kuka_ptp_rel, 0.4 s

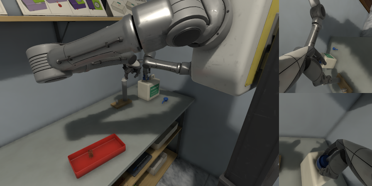R joints 41 13 -34 70 -1 -83 69, 758 -171 197, -1 -1 -100, 85 -52 0, 41, tips 14 23 134, 26 80 135, 7 80 135, -11 43 66. L joints 48 58 -67 129 46 -44 -16, 561 91 313, 49 -3 -87, 6 100 0, 25, tips 14 -22 134, 16 -80 136, 7 -47 80, -11 -44 71. Torso joints 915. Base. Camera -183 546 629, 74 -51 -44, -57 -82 0

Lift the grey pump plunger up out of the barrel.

R: PTP_REL {A1 0.25, A2 13.04, A3 -4.06, A4 6.66, A5 32.95, A6 20.61, A7 -45.15}
R: GRIP(27.0)
R: SET_thumb({thumb_x -4.1, thumb_y -23.2, thumb_z 10.2})
R: SET_index({index_x 1.8, index_y 12.1, index_z 4.2})
R: SET_middle({middle_x 0.3, middle_y 11.2, middle_z 4.1})
R: SET_ring({ring_x 0.0, ring_y 1.3, ring_z -4.6})
L: PTP_REL {A1 -0.07, A2 -0.06, A3 -0.05, A4 -0.15, A5 -0.04, A6 0.09, A7 -0.09}
L: GRIP(24.9)
SET_torso({t1 1.0})
